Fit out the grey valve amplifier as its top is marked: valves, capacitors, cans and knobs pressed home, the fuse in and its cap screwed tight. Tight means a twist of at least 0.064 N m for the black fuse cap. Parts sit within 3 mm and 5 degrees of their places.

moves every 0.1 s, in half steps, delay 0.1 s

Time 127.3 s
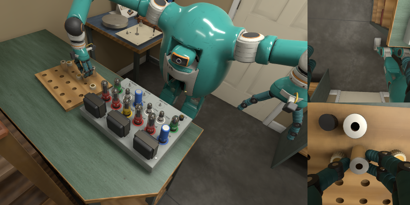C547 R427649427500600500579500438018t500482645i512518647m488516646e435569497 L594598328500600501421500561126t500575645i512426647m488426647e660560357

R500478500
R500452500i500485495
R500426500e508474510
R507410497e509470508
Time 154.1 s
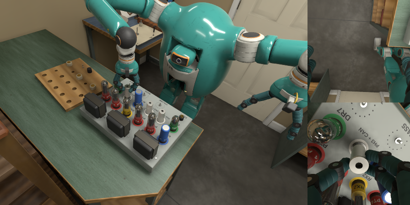C547 R485638391501600501599498512017t500481645i512517646m488513646e443564450 L594598328500600501421500561126t500575645i512426647m488426647e660560357

R500508500
hold
Rt500518492i500483493
Rt500521491i500481492m500485494
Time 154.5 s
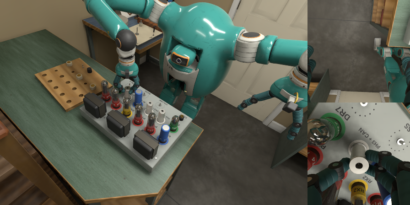C547 R485639391501600501599499512017t500481645i512517646m488513646e443564450 L594598328500600501421500561126t500575645i512426647m488426647e660560357

Rt500517493i500485494m500488495
R500500500t500506498i500495498m500496498
Rt500499500i500501500m500501500
Rt500498500i500502500m500502500
R500498500t500497500i500503500m500503500
R500494500t500496500i500504500m500504500
R500488500t500495500i500505500m500509500
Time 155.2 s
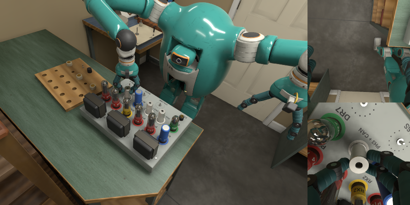C547 R485639391501600501599498512024t500477645i512521646m488516646e443564450 L594598328500600501421500561126t500575645i512426647m488426647e660560357

R500474500499500502500t500497500
R504466500498500503500i500502500
R523474504
R540490507
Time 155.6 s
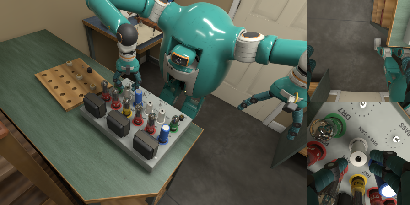C547 R487633391500600500599500512032t500474645i512524646m488524646e444561450 L594598328500600501421500561126t500575645i512426647m488426647e660560357

R532510505
R513522501
R503528502
R501534503t500500501
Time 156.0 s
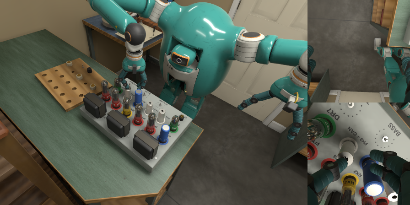C547 R491634391498600499599502512033t500474644i512524646m488524646e445561448 L595598328500600501421500561126t500575645i512426647m488426647e660560357

R502532501
R502526501t500501502
R502494501t500501503e499494506
R503462502e500480512
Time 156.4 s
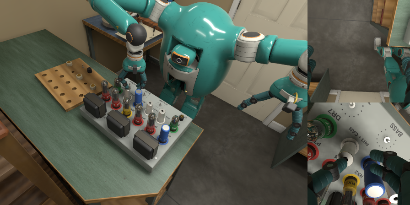C547 R491634392498600500599502512033t500474645i512524646m488524646e445560447 L594599328500600501421500561126t500575645i512426647m488426647e660560357

R500460500e501480514
R499480502t500500499e499492509
hold
hold
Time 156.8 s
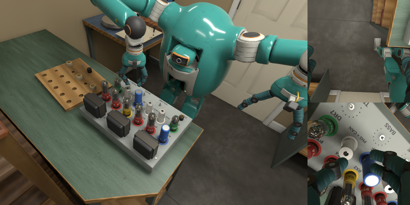C547 R491628392500600500599500512032t500475646i512524646m488524646e445558449 L595598328500600501421500561126t500575645i512426647m488426647e660560357

hold
hold
R491480504500506500500t500492500i500508500m500508500
R476464509500512500500
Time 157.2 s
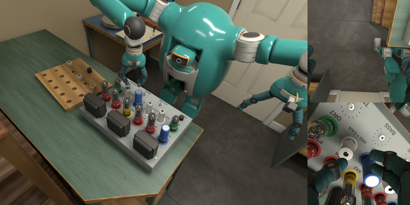C547 R490627392500600500599500511035t500473645i512525646m488525646e445557450 L594598328500600501421500561126t500575645i512426647m488426647e660560357

R451468520500522500500i500507500
R427486529500530500500t500497500
R415502533500534500500
R412514534500538500500e478506568
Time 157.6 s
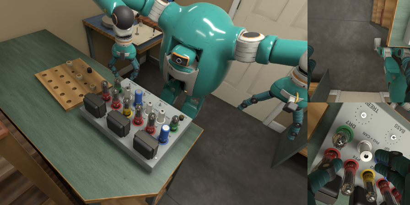C547 R477623397500600500600500491048t500467645i512532646m488532646e441557462 L594598328500600501421499561126t500575645i512426647m488426647e660560357

R413518532500538500500e483506564
R415518533500536500500e486512559
R415520533500536500500e489514554
R412526534500538500500e491514550
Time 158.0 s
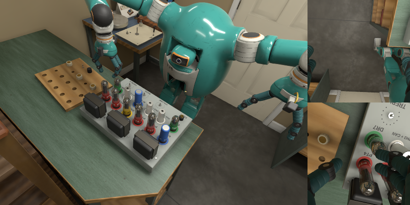C547 R458627405500600500593499464048t500467645i512532646m488532646e437559476 L595598328500600501421499561126t500575645i512426647m488426647e660560357

R413538532500538500500e491518546
R419550531502534501500e492522537
R437568523502526501500e492526525
R458586517500518500500e492528509
